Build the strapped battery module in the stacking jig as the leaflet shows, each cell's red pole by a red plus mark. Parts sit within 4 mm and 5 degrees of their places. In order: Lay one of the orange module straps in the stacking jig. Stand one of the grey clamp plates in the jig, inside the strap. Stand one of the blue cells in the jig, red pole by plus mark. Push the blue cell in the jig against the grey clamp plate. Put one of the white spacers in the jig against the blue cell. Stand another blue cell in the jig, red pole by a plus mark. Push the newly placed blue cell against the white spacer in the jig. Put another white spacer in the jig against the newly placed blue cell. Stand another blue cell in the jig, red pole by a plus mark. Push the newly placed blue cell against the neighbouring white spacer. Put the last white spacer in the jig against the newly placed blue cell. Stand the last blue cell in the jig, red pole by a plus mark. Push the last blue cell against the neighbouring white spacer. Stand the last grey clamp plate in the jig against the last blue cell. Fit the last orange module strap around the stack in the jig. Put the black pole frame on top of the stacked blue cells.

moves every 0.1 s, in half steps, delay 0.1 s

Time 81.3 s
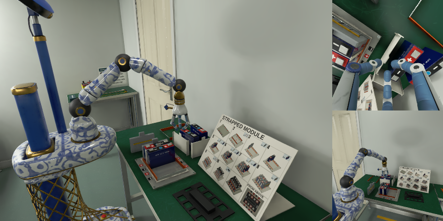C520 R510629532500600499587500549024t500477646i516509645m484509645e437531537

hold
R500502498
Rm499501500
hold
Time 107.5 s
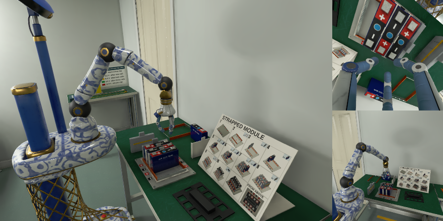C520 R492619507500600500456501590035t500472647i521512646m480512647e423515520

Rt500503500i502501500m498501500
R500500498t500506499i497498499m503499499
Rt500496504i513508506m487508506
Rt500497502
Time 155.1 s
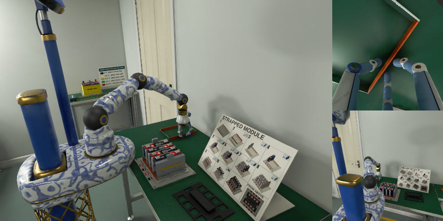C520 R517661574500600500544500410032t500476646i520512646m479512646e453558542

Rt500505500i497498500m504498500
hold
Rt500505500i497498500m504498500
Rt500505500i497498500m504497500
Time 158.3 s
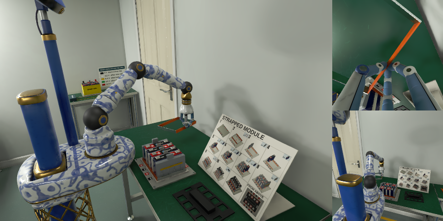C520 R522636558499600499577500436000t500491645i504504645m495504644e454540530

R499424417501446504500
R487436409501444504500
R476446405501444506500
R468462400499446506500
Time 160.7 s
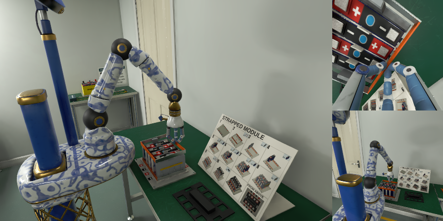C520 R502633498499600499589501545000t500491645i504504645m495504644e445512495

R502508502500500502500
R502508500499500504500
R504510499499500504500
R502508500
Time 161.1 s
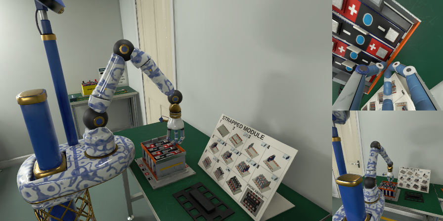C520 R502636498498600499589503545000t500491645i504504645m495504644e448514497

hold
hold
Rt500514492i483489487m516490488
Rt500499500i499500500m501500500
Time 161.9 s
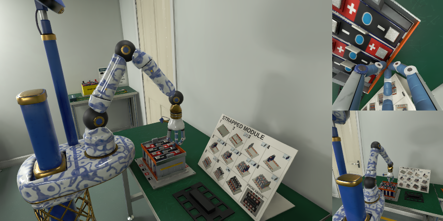C520 R502636498497600499589503545004t500488645i507505646m492505645e449514497

Rt500493500i507503500m494503500
Rt500491501i508503501m494503501
Rt500491502m494503502
Rt500493502i504502501
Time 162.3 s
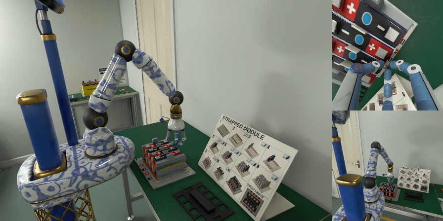C520 R502636498497600499589503545016t500482645i513508646m487508645e449514497

Rt500495502
Rt500496502
Rm499500500
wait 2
R500486498t500498502
R502468498t500493502i505502500m496503500
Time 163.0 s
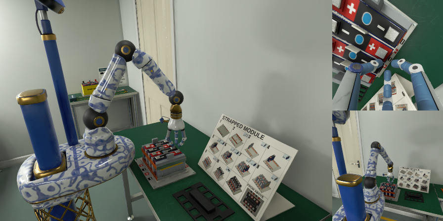C520 R502636498497600499589504545023t500478647i515509646m484509646e448513497

R510454488t500491500i509505500m491505500
R524452476t500488499i513508500m487508500
R547468454t500486498i515509500m484509500
R567488437500498500500t500487499i515508500m485508500
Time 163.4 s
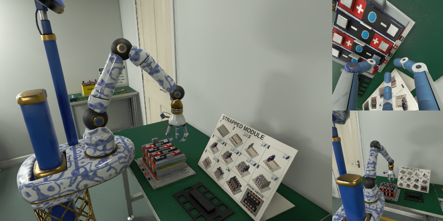C520 R506627495497600499589503545046t500466647i525515646m475515646e447512493

R577500425t500493500
R578504418500498498500i505503500m495503500
R571510412500498498500
R560518405500498498500
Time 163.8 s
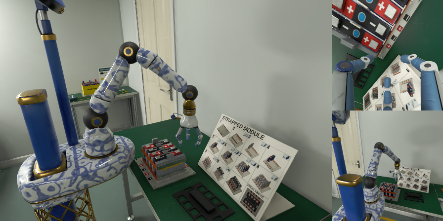C520 R522627479497600499589503546070t500457647i537521646m463521646e459518488

R544528398499498496500
R530536396501498496500e544532458
R514544396
R499550397500498498500
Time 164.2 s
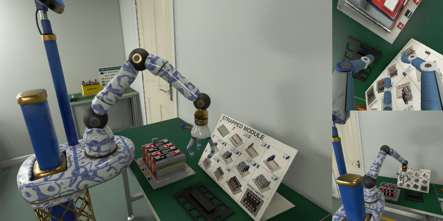C520 R530633457498600500588502548070t500457647i537522646m463522646e469525479

R490552398
R486552399500498498500
R486552403500498498500
R489548409
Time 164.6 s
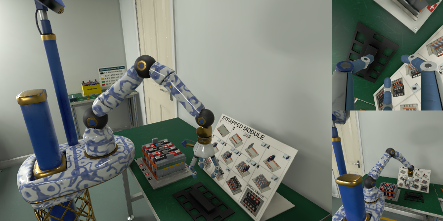C520 R528643439499600500587501549070t500457647i537522646m463522646e473530470

R491536431
R495524454
R496512478
R499504492500498498500
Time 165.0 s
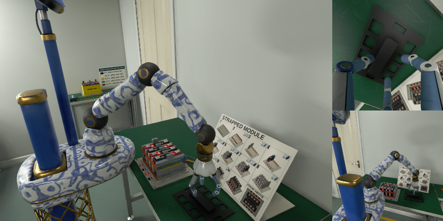C520 R527651423499600500587501549070t500457647i537522646m463522646e477536460

hold
hold
hold
hold
R500516498
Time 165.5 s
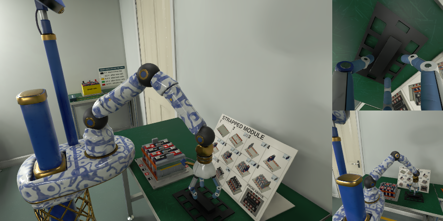C520 R526652422500600500587500550070t500457647i537522646m463522646e476536459

R499534496500502500500
R500544498
R500542500
R500526500
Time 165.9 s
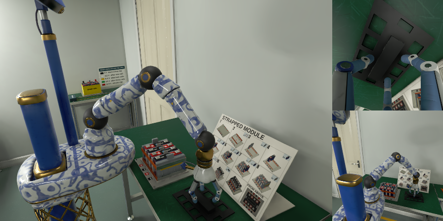C520 R526657422500600500587500549070t500457647i537522646m463522647e478539458

hold
hold
Rt500503500i498499500m502499500
Rt500509500i493496500m507496500
Rt500513500i490494500m510494500
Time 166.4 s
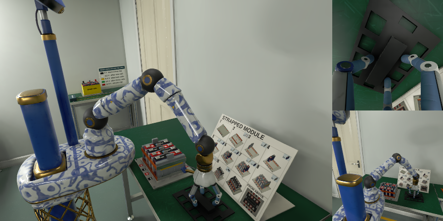C520 R527661422500600500587500549068t500458647i536521646m463521647e479541457

Rt500513500i490494500m510494500
Rt500504500i490494500m510494500
R500500500t500503499i499499500m502499500
Rt500508497i495496498m505496498
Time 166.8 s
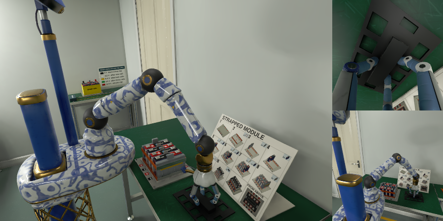C520 R526661422500600500587500549047t500468648i526516647m474516647e479541457

Rt500514495i490493495m510493495
Rt500515494i485491493m514491493
Ri487491494m513491494
Rt500516495i490490495m511490495
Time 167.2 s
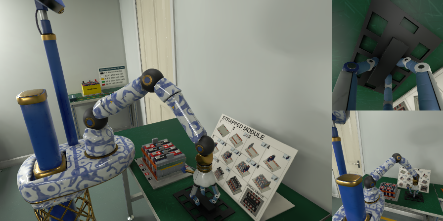C520 R526661422500600500587500549039t500470646i521516645m479516645e479541457

Ri493489496m508489496
Rt500515495
R500496500
R500482500i493488497m506489497
R498462502
R495430507i494488496m506488496
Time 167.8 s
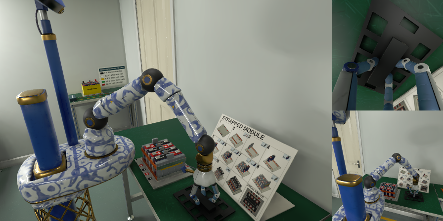C520 R526659422500600500587500549038t500470647i520515645m480515645e478539458

R489404518
R476398536
R466404554500502502500e444430552
R458410564i490492495m510492495
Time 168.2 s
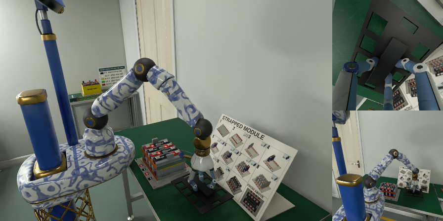C520 R523640427500600499587500549038t500469647i520514645m480514645e468525465

R455414570500502502500
R453416570498502502500
R451420575
R448434579501502504500i493490496m506491497
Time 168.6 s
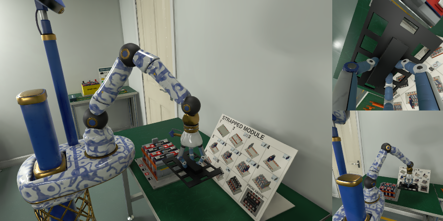C520 R515624440500600499588500547036t500469647i518515644m482515644e456515473

R443454586501504504500
R442482594
R441504601500502502500
R441520601500502502500i494489496m506490496
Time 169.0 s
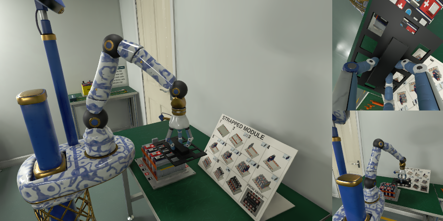C520 R504615457499600499589501546036t500469647i518515644m482515644e439506478

R443528598500502502500
R445534600500502502500
R450534593500502502500
R461530573500502502500i492491496m507491496
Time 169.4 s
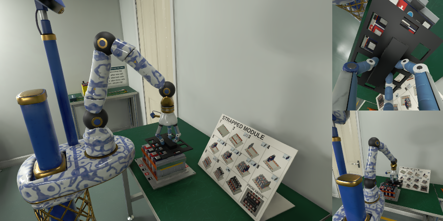C520 R492620478498600498590502544036t500469647i518515644m482515644e431504481

R475522549
R488512524
hold
hold
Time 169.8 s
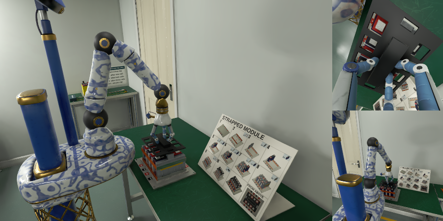C520 R486625490498600498590503543036t500469647i518515644m482515644e431504484

hold
R500508500
R500518500502500502500
R500522500
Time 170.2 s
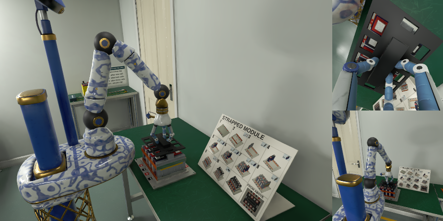C520 R485627490497600498590503543036t500469647i518515644m482515644e432505485

R500522500
R500522500
R500520500
R500516500
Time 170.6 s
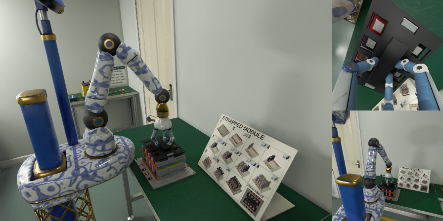C520 R486631490497600499590503543036t500469647i518515644m482515644e435506486

R500510500
R500510500
R500510500
hold
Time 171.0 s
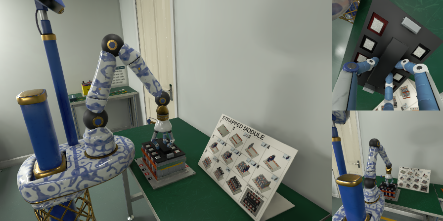C520 R486634490497600499590503543036t500469647i518515644m482515644e438507487

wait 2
R500502500t500512496i495493497m505493497
Rt500504499i498497499m502498499
R500500500t500499500i501500500m499500500
Rt500499500i501500500m499500500
Rt500498500i502501500m498501500
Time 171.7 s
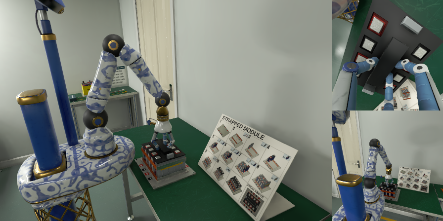C520 R486635490497600499590503543038t500468647i518516644m481516644e439507487

Rt500498500i502501500m497501500
Rt500495500i508503501m492503501
Rt500492500i513504502m488504502
Ri513503502m488503502
Rt500498500i512502502m489502502
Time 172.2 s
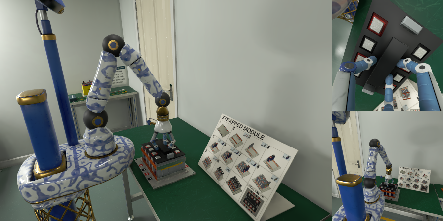C520 R486635490497600499590503543050t500462647i524518645m475518645e438507487

Ri510502501m490502501
Rt500502500i509501501m491502502
hold
Ri505501501
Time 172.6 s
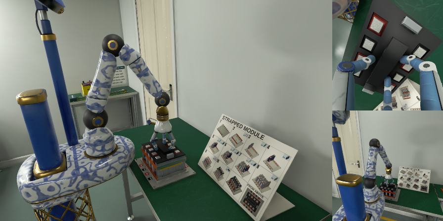C520 R486634490497600499590503543063t500460647i535520646m466519646e438507487

Ri503501501
Ri501501500
hold
R500502500i500501500
R500488500i499501501
R500466498i497500500m497501501
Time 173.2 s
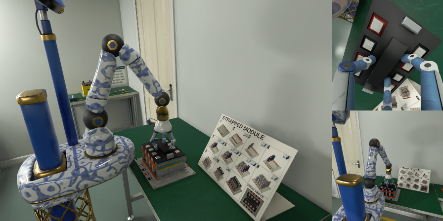C520 R486633490497600499590503543067t500461647i537521647m463520647e437506487

R493440495i497499500m501500500
R485422492m504499499
R476410488i498499500
R471410484
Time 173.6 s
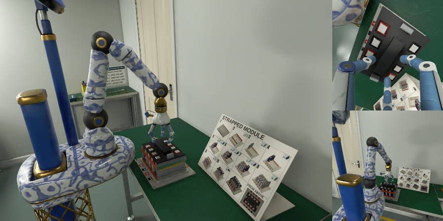C520 R484621489497600499590503544064t500461647i535520647m464520647e428503482

R476428488
R483454493
R491478497
R498494498
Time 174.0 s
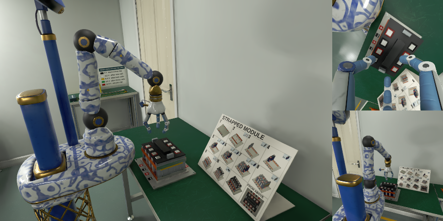C520 R479608487497600499590503543063t500461647i534519647m465520647e414501474

hold
hold
hold
hold
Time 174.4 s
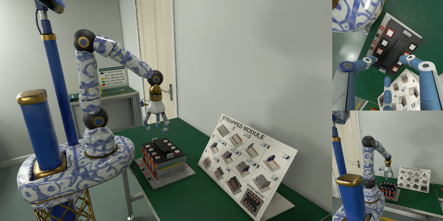C520 R479607487497600499590503543063t500461647i534519647m465520647e413501474

hold
hold
hold
hold
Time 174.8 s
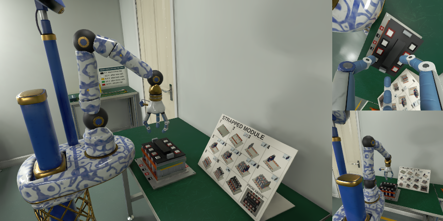C520 R479607487497600499590503543063t500461647i534519647m465520647e413501474

hold
hold
hold
hold
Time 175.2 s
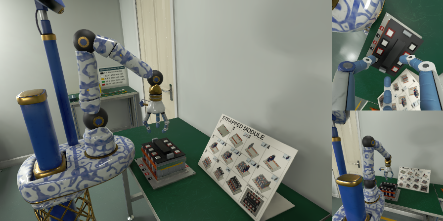C520 R479607487497600499590503543063t500461647i534519647m465520647e413501474

done
